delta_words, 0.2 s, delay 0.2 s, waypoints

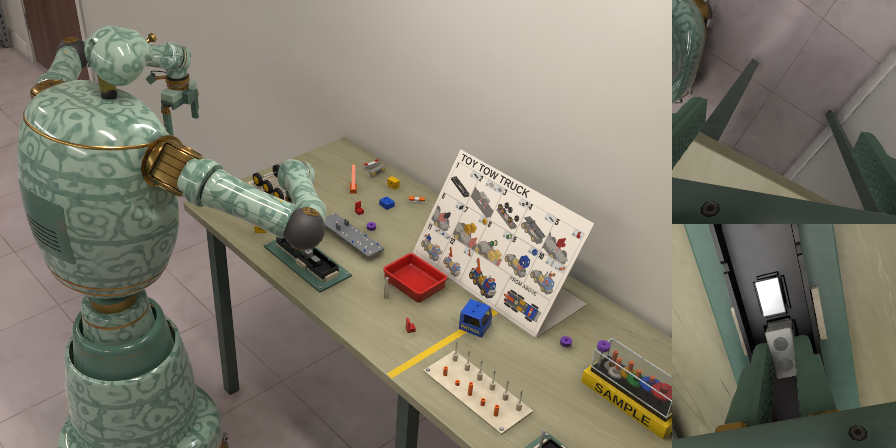R -83 1367 1797, 9 99 -10, -78 1 -63, 17. L -458 1258 2267, 0 100 0, 50 0 87, 110. Base. Camera 1410, 0 58 81, 100 0 0

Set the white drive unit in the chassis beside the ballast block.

R down 6 tipaway 0 close 17 L away 1 tipaway 0 B500500500
